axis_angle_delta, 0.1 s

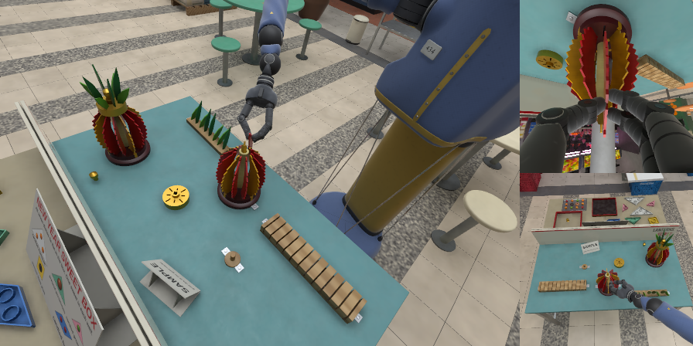R 726 -138 228, 48 64 -59, -78 63 5, 0, tips 0 -11 176, 15 10 178, -15 10 178. Base. Camera 1059 448 813, -37 -54 -76, -90 42 13

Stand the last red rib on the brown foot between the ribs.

position: 0.5 0.6 -2.0; rotation: 0.10 -0.52 -0.85 0.2; thumb: 0.0 1.1 -0.5; index: 0.0 -0.8 -0.3; middle: 0.0 -0.7 -0.3
base: 0.0 0.0 0.0
